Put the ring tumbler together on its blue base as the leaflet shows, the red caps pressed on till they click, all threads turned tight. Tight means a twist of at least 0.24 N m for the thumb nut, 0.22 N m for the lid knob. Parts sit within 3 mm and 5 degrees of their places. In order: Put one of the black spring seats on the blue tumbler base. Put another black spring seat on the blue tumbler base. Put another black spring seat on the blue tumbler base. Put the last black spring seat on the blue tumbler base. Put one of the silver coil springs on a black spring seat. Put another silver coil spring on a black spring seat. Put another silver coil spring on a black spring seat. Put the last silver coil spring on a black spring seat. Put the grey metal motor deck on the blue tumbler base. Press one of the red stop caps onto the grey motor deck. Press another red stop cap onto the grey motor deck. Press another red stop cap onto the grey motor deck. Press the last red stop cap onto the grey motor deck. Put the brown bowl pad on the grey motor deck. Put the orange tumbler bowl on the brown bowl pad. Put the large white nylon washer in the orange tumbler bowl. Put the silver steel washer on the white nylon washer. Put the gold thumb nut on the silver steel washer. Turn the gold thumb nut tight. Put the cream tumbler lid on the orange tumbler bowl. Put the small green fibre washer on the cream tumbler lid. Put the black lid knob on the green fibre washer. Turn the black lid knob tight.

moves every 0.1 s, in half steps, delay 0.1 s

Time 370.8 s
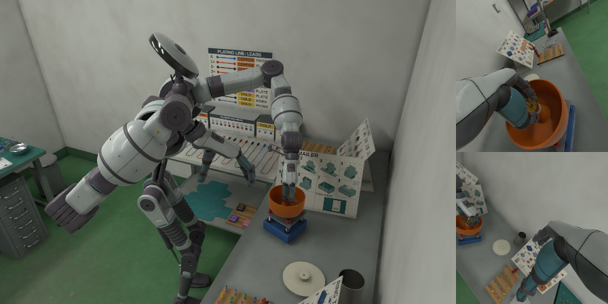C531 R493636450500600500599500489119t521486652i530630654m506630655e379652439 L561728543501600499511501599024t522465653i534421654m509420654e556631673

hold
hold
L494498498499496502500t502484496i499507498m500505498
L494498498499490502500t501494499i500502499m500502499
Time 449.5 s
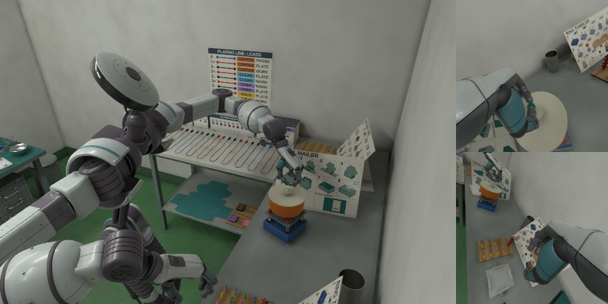C531 R473683392508600503594492532044t521526653i534590655m509591655e336651363 L561711544489598485421500561006t524461634i527427636m509444578e487658667

R576526589503498492500e577482462
R577522587503500492500e584484461
R579522589504498491500e595484463
R578522590504498491500e601484465
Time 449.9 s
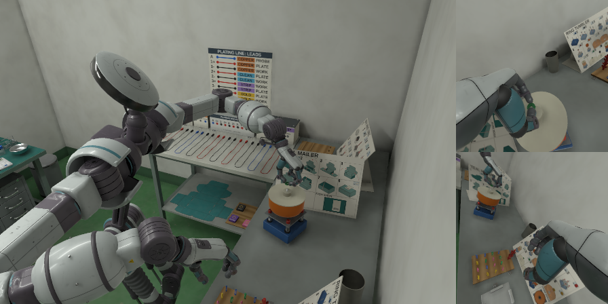C531 R489688410512599505593487533044t521526653i534590655m509591655e354648355 L561711544488598485421500561006t524461634i527427636m509444578e487658667

R576526589503498492500
R577524587503498492500
R579522589502498489500
R578522590504498491500
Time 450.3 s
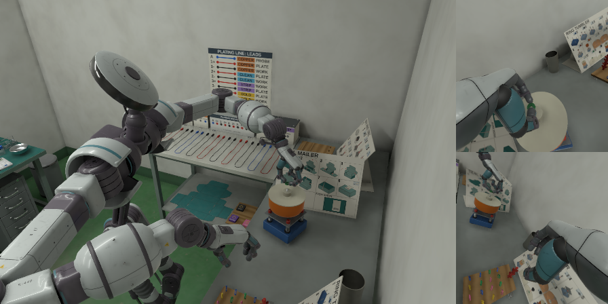C531 R505692428517598506592482534044t521526653i534590655m509591655e378645350 L561711544488598485421500561006t524461634i527427636m509444578e487658667

R576522589504498491500
R577522587504498491500e632496502
R577524587503500492500
R579522589501500491500
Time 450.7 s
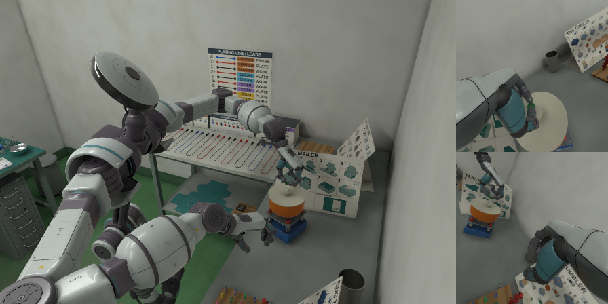C531 R520697446522597509591477535044t521526653i534590655m509591655e405644350 L561711544488598485421500561006t524461634i527427636m509444578e487658667

R579524589501498491500
R579522589504498491500e626518529
R577522587504498491500e622520536
R577524587504498491500e619526543
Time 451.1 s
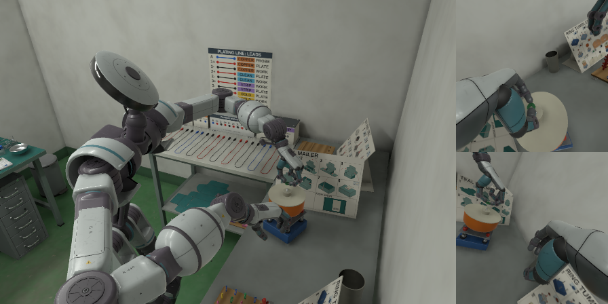C531 R536702464526596511589472535044t521526653i534590655m509591655e431647356 L561712544488598485421500561006t524461634i527427636m509444578e487658667

R579524589501498491500e615532547
R579524589501500491500e610534554
R579522589504500491500e603536559
R577524587504498491500e596538562
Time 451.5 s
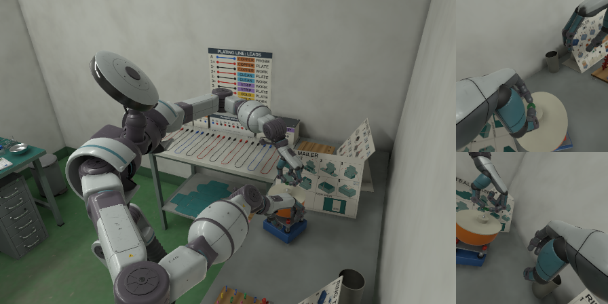C531 R552706482531594513587467536044t521526653i534590655m509591655e454653367 L561711544488598485421500561006t524461634i527427636m509444578e487658667

R576528585504498491500e589544564
R571536579503498492500e578548564
R555550562503500492500e555554555
R538560541503500492500e532558539
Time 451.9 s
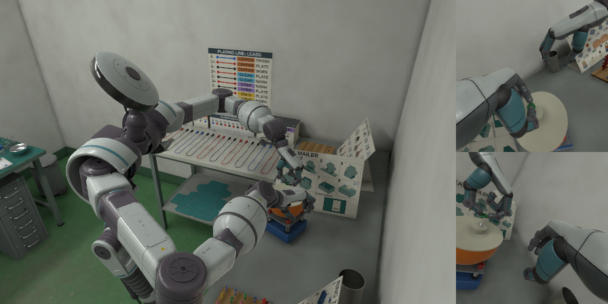C531 R566713498534593515585462536044t521526653i534590655m509591655e470662379 L561711544488598485421500561006t524461634i527427636m509444578e487658667

R520562520502500494500e510556521
R508550505502500494500e501546510
R503526499e496526502
R501512498
